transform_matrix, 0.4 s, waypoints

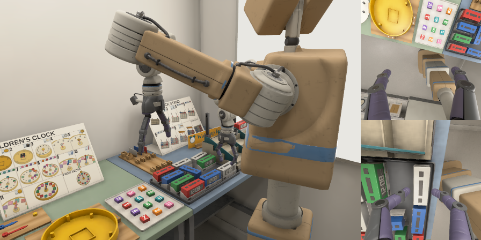R 305 -291 81, 0 0 -100, -96 26 0, 45, tips 0 -31 146, 0 30 146. L 368 180 339, 0 0 -100, 0 -100 0, 126, tips 0 75 146, 0 -74 147. Base. Camera -98 811 636, 49 -83 -29, -87 -50 -3
right matrix: -0.264 -0.965 -0.002 0.305 -0.965 0.264 -0.003 -0.291 0.003 0.001 -1.000 0.081; gripper: 0.045; thumb: 0.000 -0.031 0.146; index: 0.000 0.030 0.146
left matrix: 1.000 0.000 -0.002 0.368 0.000 -1.000 0.001 0.180 -0.002 -0.001 -1.000 0.339; gripper: 0.126; thumb: 0.000 0.075 0.146; index: 0.000 -0.074 0.147
base: 0.000 0.000 0.000

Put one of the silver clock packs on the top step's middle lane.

right matrix: -0.263 -0.965 0.001 0.305 -0.965 0.263 -0.003 -0.292 0.003 -0.001 -1.000 0.053; thumb: 0.000 -0.030 0.146
left matrix: 1.000 0.000 -0.001 0.367 0.000 -1.000 0.001 0.180 -0.001 -0.001 -1.000 0.339
